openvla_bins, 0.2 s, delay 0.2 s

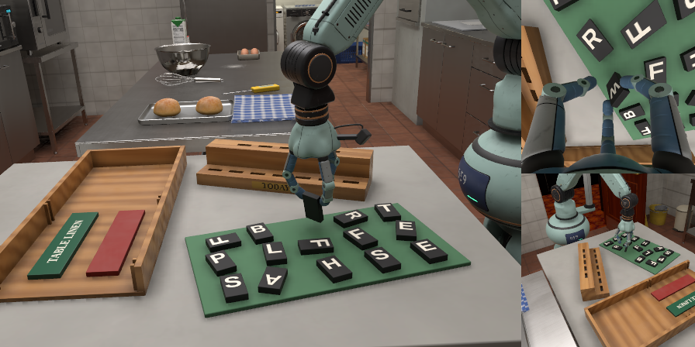R 110 36 965, 12 89 45, -67 40 -62, 41, tips 0 -28 147, 25 14 146, -25 14 146. Base. Camera 481, -4 -93 -37

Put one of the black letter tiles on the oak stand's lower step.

128 128 128 128 128 128 70 128 128 128 128 128 128 128 128 128 128 128 128
